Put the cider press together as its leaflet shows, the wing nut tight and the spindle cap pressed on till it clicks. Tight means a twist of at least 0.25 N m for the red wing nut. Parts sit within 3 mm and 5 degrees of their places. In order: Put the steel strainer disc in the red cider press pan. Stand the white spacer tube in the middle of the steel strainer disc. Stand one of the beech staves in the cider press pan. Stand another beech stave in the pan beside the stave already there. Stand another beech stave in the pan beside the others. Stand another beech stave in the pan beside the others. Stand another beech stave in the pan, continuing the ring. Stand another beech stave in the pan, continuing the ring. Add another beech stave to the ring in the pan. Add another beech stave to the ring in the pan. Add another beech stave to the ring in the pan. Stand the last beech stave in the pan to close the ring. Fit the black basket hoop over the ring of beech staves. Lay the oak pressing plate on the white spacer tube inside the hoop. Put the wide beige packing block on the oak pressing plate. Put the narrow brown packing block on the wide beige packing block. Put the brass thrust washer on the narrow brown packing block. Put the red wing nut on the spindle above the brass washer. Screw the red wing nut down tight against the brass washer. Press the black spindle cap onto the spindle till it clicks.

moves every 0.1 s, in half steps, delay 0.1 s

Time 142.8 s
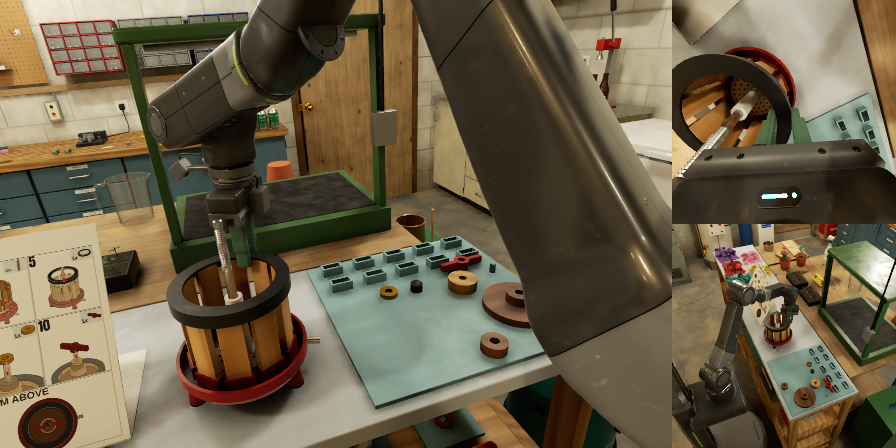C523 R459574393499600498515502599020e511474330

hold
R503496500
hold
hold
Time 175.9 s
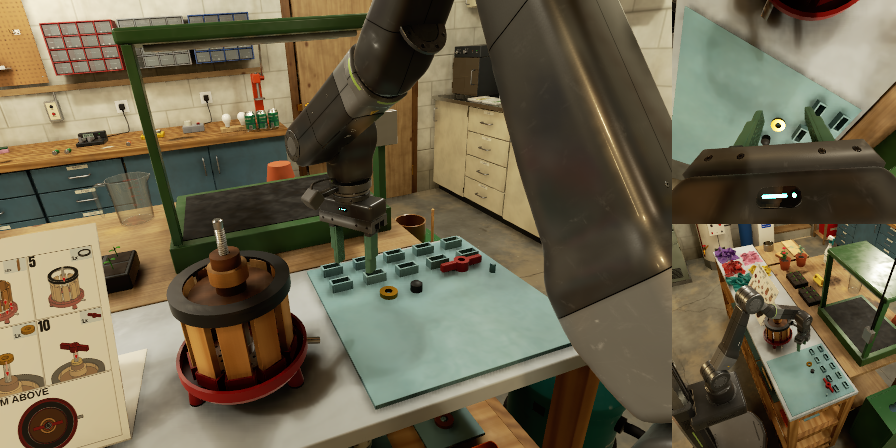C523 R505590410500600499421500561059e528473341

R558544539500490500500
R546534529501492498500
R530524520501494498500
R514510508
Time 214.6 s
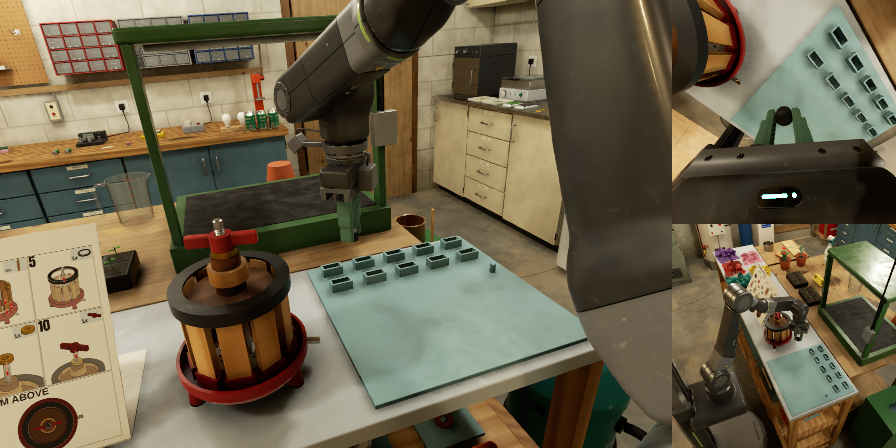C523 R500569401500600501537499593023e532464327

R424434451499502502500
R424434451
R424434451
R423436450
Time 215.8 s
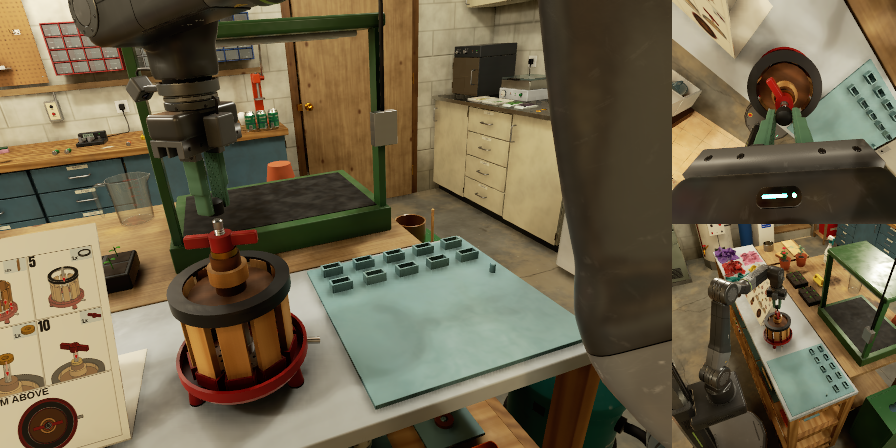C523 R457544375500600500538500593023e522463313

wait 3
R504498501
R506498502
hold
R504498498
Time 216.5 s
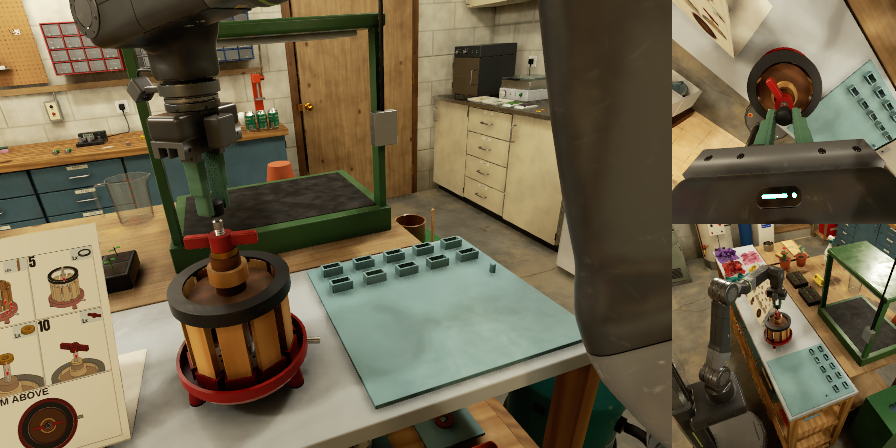C523 R457544375499600500538500593023e522463313

hold
hold
R501504498
R501508498
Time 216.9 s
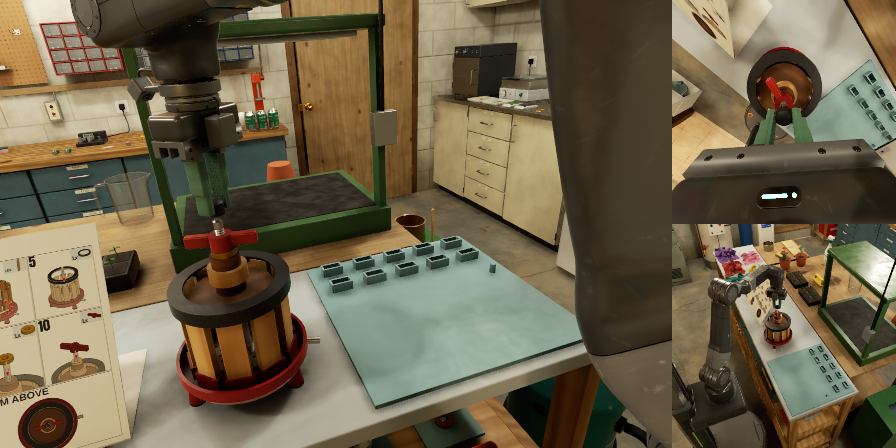C523 R457544375499600500538500593023e523463313

R503510500
R503510500
R504510498
R504508498
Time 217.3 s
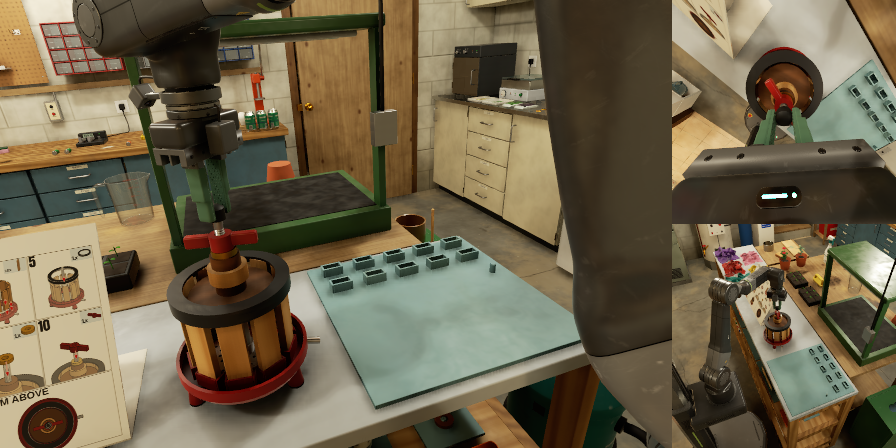C523 R457547375500600500538500593023e522463313

R503508500
R503510500
R504510498
R504514498
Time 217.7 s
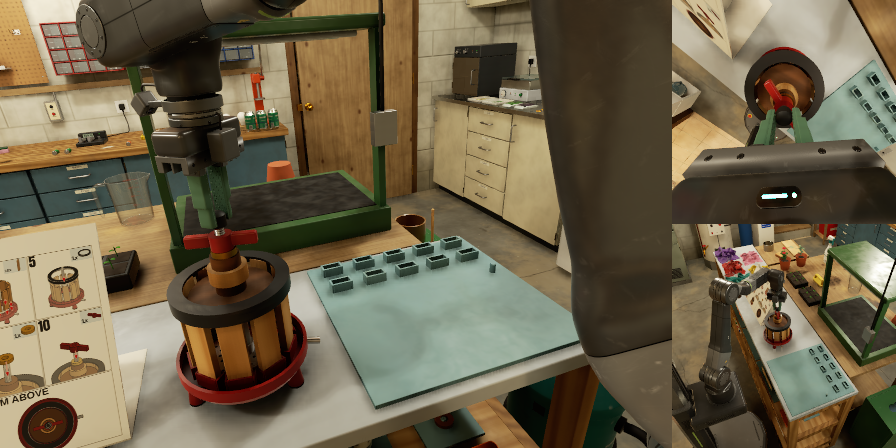C523 R457548375499600500538500593023e521463313

R504518498
R504518498
R503498500
hold
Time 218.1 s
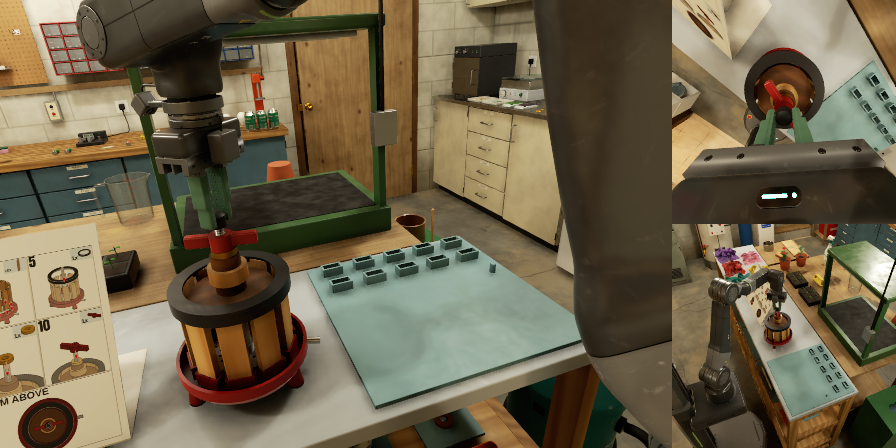C523 R457549375499600501538500593023e521463313

hold
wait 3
R504496498
R504494498
hold
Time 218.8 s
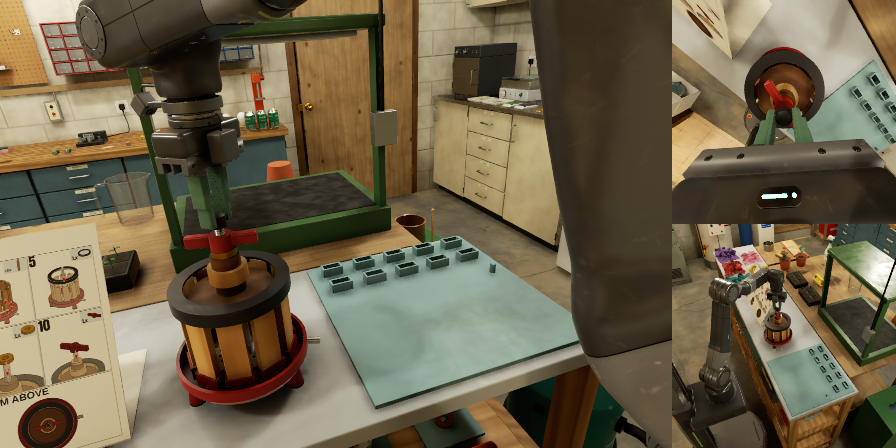C523 R457549375499600500538500593023e522463313

hold
R504498498
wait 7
R503498500500500500515
hold
hold
hold
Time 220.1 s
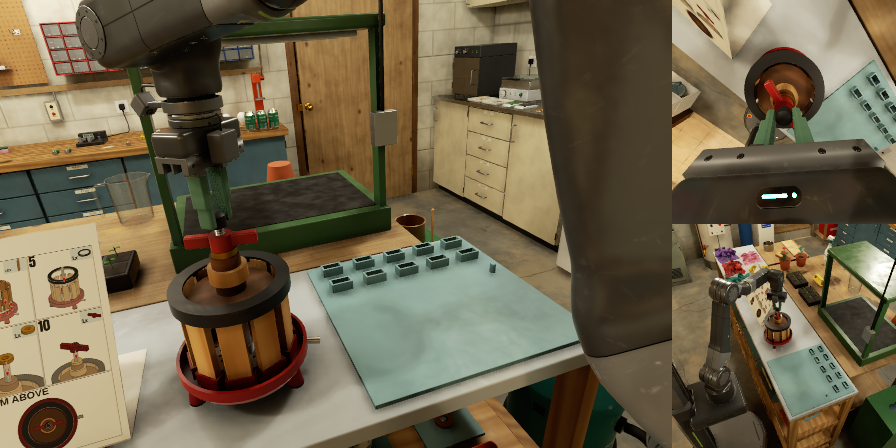C523 R457549375499600500538500593033e522463313

R502492497
R502466497
R506440495
R517428488
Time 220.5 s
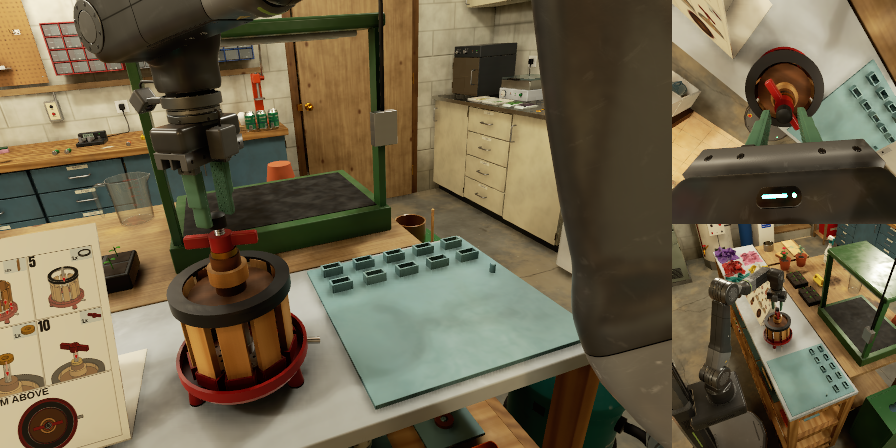C523 R457546375500600500538500593038e522463313

R530432473500500500540
R550448453500500500540
R566464439500500500540
R570472437500500500540
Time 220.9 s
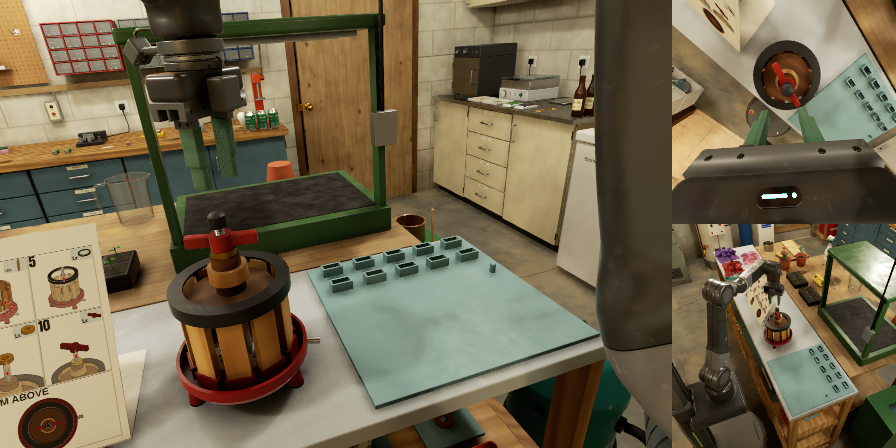C523 R463532369499600501538500593053e531459307

R562476444498500499536
R547484458
R530490473
R514494488
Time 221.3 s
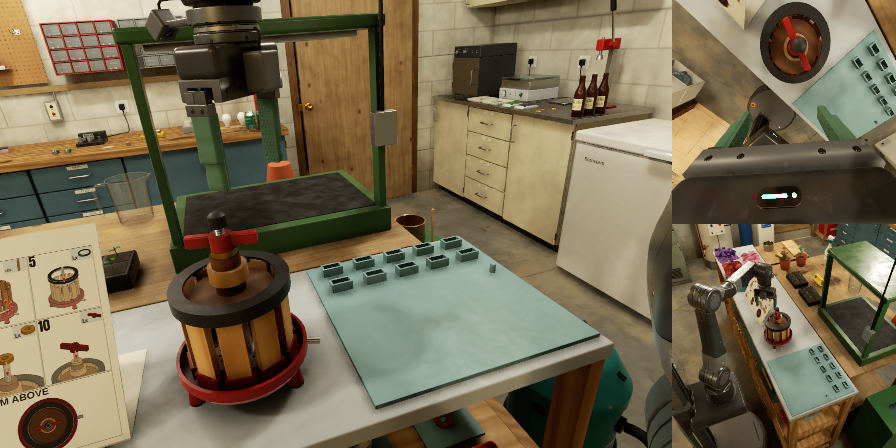C523 R475527357499600500538500593106e545454297

hold
R500500500
hold
hold
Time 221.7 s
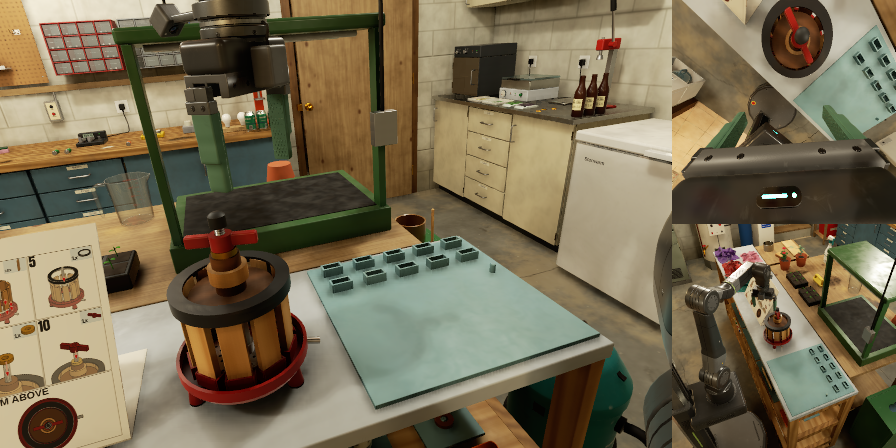C523 R477527356500600500538500593110e547454296

hold
hold
hold
hold
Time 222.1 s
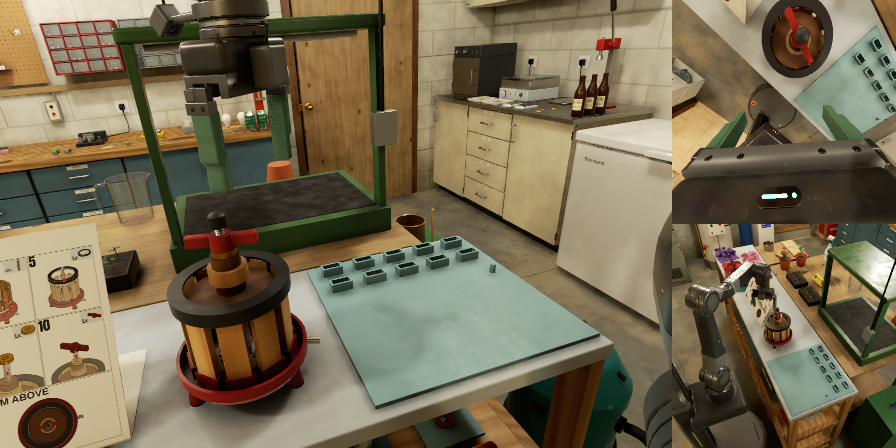C523 R477527356500600500538500593110e546454296

hold
hold
hold
hold
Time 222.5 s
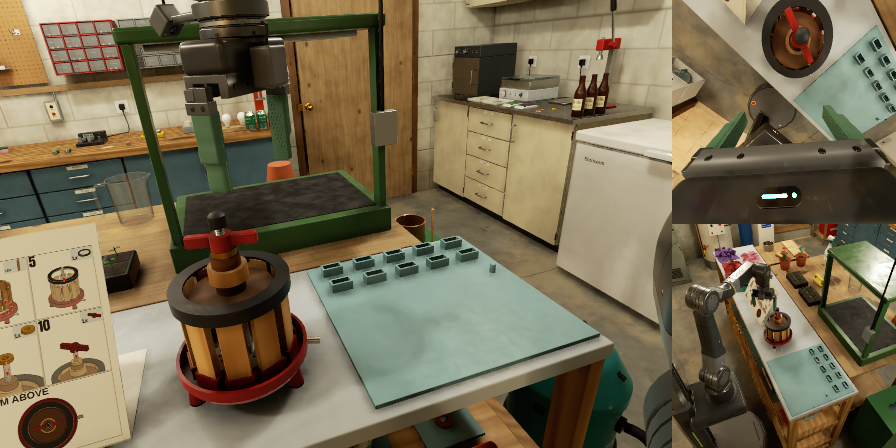C523 R477527356500600500538500593110e546454296

done
